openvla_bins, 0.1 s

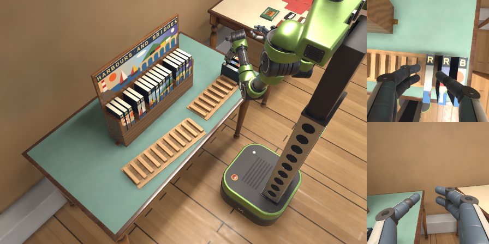R 455 -590 1988, -78 -51 37, 63 -62 47, 29, tips 0 -24 146, 12 23 147, -12 22 147. L 289 -396 1914, -25 49 83, 63 -57 53, 29, tips 0 24 145, 12 -23 146, -12 -23 146. Base. Camera 1480, 0 -60 -80

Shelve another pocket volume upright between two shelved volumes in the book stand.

128 128 128 128 128 128 59 128 128 128 128 128 128 128 128 128 129 131 134 124 132 125 60 128 128 128 128 128 128 128 128 128 128 128 128
